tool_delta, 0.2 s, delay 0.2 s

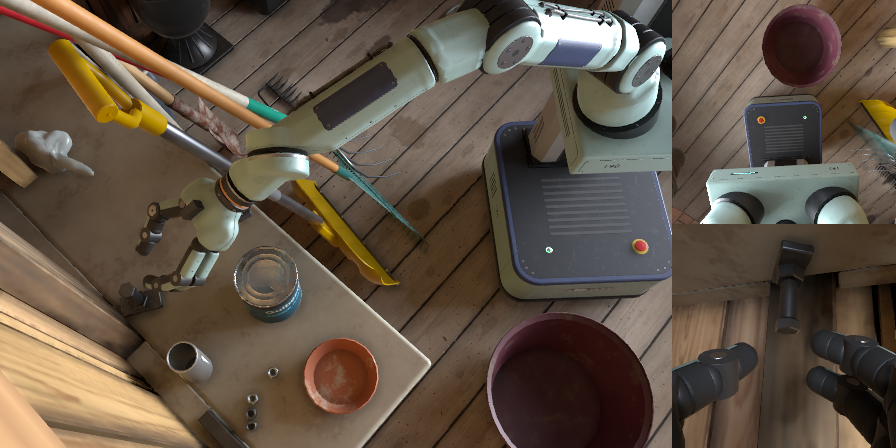R -292 927 315, -74 56 -37, 45 0 -89, 38, tips 0 -31 176, 15 29 178, -15 29 178. L 732 707 266, 0 100 0, -100 0 -4, 152, tips 0 92 177, 15 -91 178, -15 -91 178. Camera 1990, -1 93 38, 100 1 0

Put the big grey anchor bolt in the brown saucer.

R501500505500500500501t500500500i500501500m500501500 L500500500
